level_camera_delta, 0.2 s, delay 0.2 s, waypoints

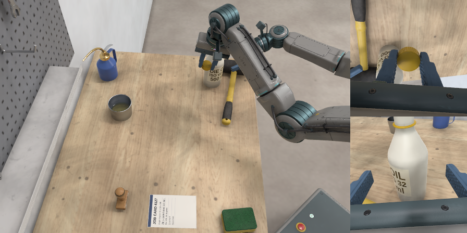R 213 860 956, -92 28 -28, -30 0 96, 110. L 114 773 824, -14 98 13, -97 -16 15, 32. Camera 1878, 1 79 61, 100 -1 0

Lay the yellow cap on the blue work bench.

R552446522500494500500 L490530470491540500468
